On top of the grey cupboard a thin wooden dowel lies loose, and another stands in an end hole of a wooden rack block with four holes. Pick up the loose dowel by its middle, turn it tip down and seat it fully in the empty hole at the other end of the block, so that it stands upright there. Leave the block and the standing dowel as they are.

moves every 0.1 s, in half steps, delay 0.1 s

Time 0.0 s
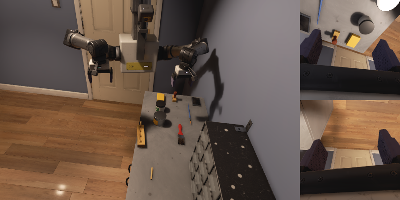C538 R447639460500600500402500481094e397609521 L559645472500600500402500482094e595614544

hold
R500496500 L500496500
R500484500e500484500 L500484500e500484500
R500470500e500468500 L500470500e500468500
R500454498e500456500 L500454500e500456500
R500446500e502454500 L500448500e498454500
R500446500e502452500 L500446500e496452499
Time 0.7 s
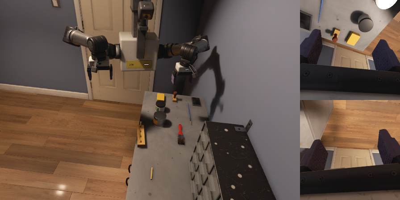C538 R447632459500600500402500482094e397602521 L559638472500600500402500482094e594606544

R500454500e500454500 L500454500e498454500
R500456500e500456500 L500456500e500456500
R500458500e500456500 L500456500e500458500
R500456500e500456500 L500456500e500458500
R500458500e500458500 L500458500e500456500
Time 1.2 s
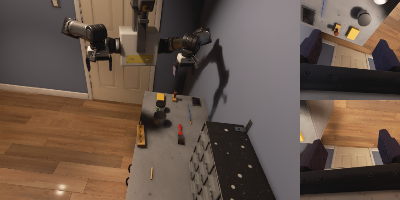C538 R447619460500600500402500482094e397590522 L559625472500600500402500482094e594595544

R500458500e500458500 L500458500e500458500
R500462500e500460500 L500460500e500458500
R500466500e498460500 L500466500e502462498
R500478500e496468499 L500478500e504468499
R500490500
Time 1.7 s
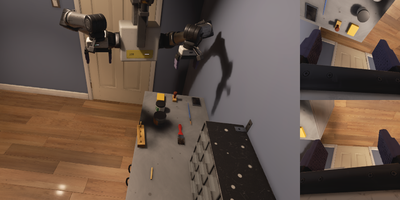C538 R447609460500600500402500481094e397580522 L559615472500600500402500482094e594584544

hold
hold
hold
hold
B502500500
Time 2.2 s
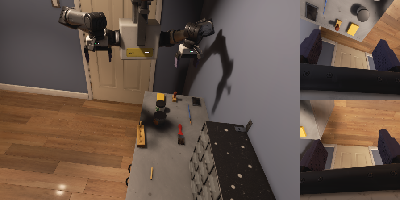C538 R447609460500600500402500481094e397579521 L559615472500600500402500482094e595584544

R500500500 B508498500
B518495499
B529492499
B540489499
B549486499
